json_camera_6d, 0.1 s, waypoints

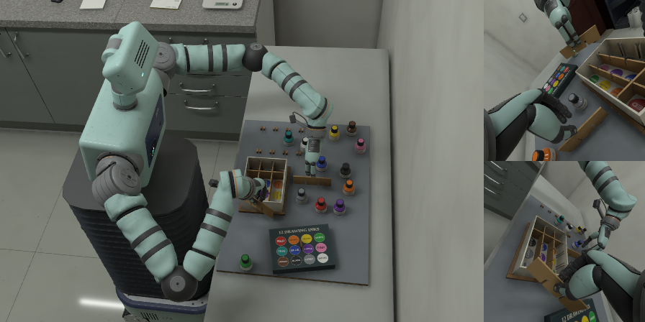R 43 116 1641, 8 66 74, 67 -59 45, 0, tips 12 33 104, 17 44 105, 3 45 105. L 215 26 1730, 8 62 78, 14 -79 60, 13, tips 12 -27 104, 18 -53 106, 3 -52 105. Base. Camera 1482, -9 -62 -78
{"right": {"position": [0.043, 0.116, 1.641], "rotation": [-0.739, -0.462, 0.491, 0.669, -0.589, 0.453], "gripper": 0.000, "thumb": [0.012, 0.033, 0.104], "index": [0.017, 0.044, 0.105], "middle": [0.003, 0.045, 0.105]}, "left": {"position": [0.215, 0.026, 1.730], "rotation": [-0.986, -0.061, 0.154, 0.143, -0.786, 0.601], "gripper": 0.013, "thumb": [0.012, -0.027, 0.104], "index": [0.018, -0.053, 0.106], "middle": [0.003, -0.052, 0.105]}, "base": [0.000, 0.000, 0.000]}

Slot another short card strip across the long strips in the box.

{"right": {"position": [0.048, 0.101, 1.653], "rotation": [-0.831, -0.351, 0.431, 0.544, -0.675, 0.499], "gripper": 0.000, "thumb": [0.013, 0.042, 0.101], "index": [0.017, 0.038, 0.103], "middle": [0.003, 0.041, 0.103]}, "left": {"position": [0.215, 0.026, 1.730], "rotation": [-0.987, -0.055, 0.153, 0.139, -0.778, 0.612], "gripper": 0.014, "thumb": [0.012, -0.027, 0.104], "index": [0.018, -0.054, 0.106], "middle": [0.003, -0.052, 0.105]}, "base": [0.000, 0.000, 0.000]}
